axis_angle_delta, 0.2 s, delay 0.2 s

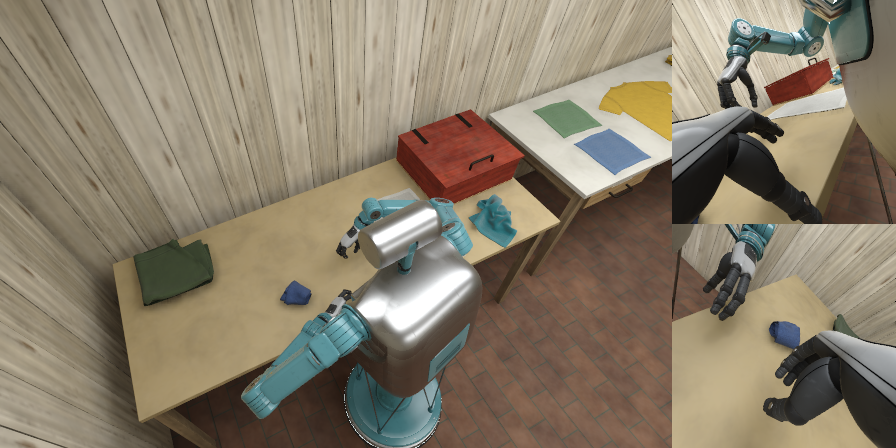R 396 -89 933, 0 0 -100, 22 97 0, 29, tips 15 25 124, 21 69 125, 4 69 125. L 239 59 861, -9 -53 -84, -53 74 -41, 96, tips 16 12 123, 21 -106 124, 4 -107 125. Base. Camera -303 521 2299, 49 -38 -78, -65 -76 -4

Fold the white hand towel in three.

right position: 0.0 0.0 0.0; gripper: 2.9; thumb: -0.1 0.1 0.1; index: 0.0 0.0 0.0; middle: 0.0 0.0 0.0
left position: 0.0 0.0 0.0; rotation: 0.77 -0.55 0.33 0.1; thumb: 0.0 0.0 0.0; index: 0.0 0.0 0.0; middle: 0.0 0.0 0.0
base: -3.6 -11.7 -5.7
